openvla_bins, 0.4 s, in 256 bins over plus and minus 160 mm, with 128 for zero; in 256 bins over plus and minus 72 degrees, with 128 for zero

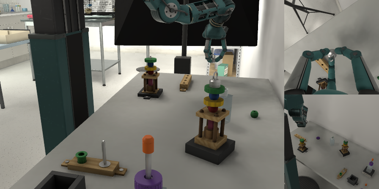R 316 -162 1283, 1 94 33, 24 32 -92, 19, tips 0 -16 152, 16 9 152, -17 10 152. Base. Camera 372, -1 -94 -33

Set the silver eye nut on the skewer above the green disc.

128 127 127 128 127 127 7 128 128 128 128 128 128 128 128 128 128 128 128
